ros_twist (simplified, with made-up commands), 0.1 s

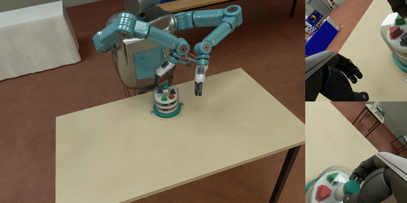R 413 -26 162, -1 0 -100, -11 -99 0, 29, tips 15 23 124, 24 66 126, 6 67 126. L 484 135 111, 0 0 -100, -85 53 0, 29, tips 15 -24 124, 24 -69 125, 7 -69 125. Base. Camera 1399 -414 941, -74 23 -64, 38 92 -10

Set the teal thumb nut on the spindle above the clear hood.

right_twist: {linear: {x: 0.000, y: 0.000, z: 0.000}, angular: {x: 0.01, y: 0.03, z: 0.17}}
right_gripper: {position: 0.032}
right_thumb: {thumb_x: -0.001, thumb_y: -0.021, thumb_z: 0.001}
right_index: {index_x: 0.001, index_y: 0.013, index_z: 0.001}
right_middle: {middle_x: 0.000, middle_y: 0.011, middle_z: 0.000}
left_twist: {linear: {x: 0.000, y: 0.000, z: 0.000}, angular: {x: 0.00, y: 0.00, z: 0.00}}
left_gripper: {position: 0.030}
left_thumb: {thumb_x: 0.000, thumb_y: 0.000, thumb_z: 0.000}
left_index: {index_x: 0.000, index_y: 0.000, index_z: 0.000}
left_middle: {middle_x: 0.000, middle_y: 0.000, middle_z: 0.000}
cmd_vel: {linear: {x: 0.000, y: 0.000}, angular: {z: 0.00}}
